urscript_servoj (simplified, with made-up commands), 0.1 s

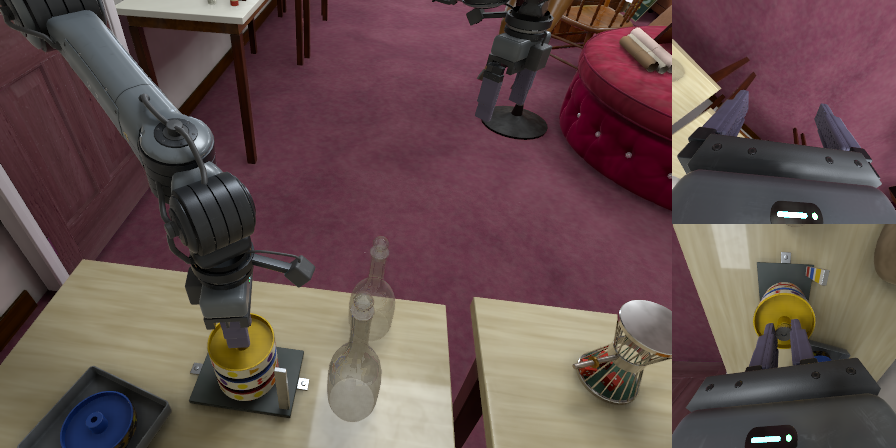R joints 13 -3 -3 63 7 -76 121, 490 -212 133, 0 0 -100, 83 -56 0, 22. L joints 7 3 13 93 6 -100 -20, 461 363 274, 0 0 -100, 0 100 0, 94. Torso joints 582. Base. Camera 811 -326 627, -55 48 -68, 64 77 3
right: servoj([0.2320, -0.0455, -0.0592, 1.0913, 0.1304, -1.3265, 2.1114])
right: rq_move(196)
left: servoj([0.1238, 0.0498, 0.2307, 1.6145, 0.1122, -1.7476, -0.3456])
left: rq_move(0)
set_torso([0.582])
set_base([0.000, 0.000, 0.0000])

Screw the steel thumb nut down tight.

right: servoj([0.2454, -0.0990, -0.0236, 1.0714, 0.3520, -1.3073, 2.3389])
right: rq_move(220)
left: servoj([0.1228, 0.0492, 0.2306, 1.6162, 0.1123, -1.7486, -0.3455])
set_base([0.000, 0.000, -0.0004])
